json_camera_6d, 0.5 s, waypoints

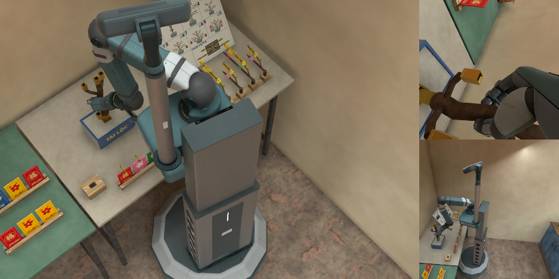R -424 -153 2309, -22 -27 94, -95 26 -15, 21, tips 14 28 124, 21 64 125, 4 63 125. Base. Camera 2172, -1 -48 -88
{"arm": {"position": [-0.424, -0.153, 2.309], "rotation": [0.205, 0.927, 0.314, -0.955, 0.260, -0.145], "gripper": 0.021, "thumb": [0.014, 0.028, 0.124], "index": [0.021, 0.064, 0.125], "middle": [0.004, 0.063, 0.125]}, "base": [0.000, 0.000, 0.000]}

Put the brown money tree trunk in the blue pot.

{"arm": {"position": [-0.424, -0.135, 2.340], "rotation": [0.206, 0.927, 0.313, -0.954, 0.262, -0.147], "gripper": 0.006, "thumb": [0.016, 0.048, 0.118], "index": [0.020, 0.050, 0.121], "middle": [0.004, 0.057, 0.123]}, "base": [0.000, 0.000, 0.000]}
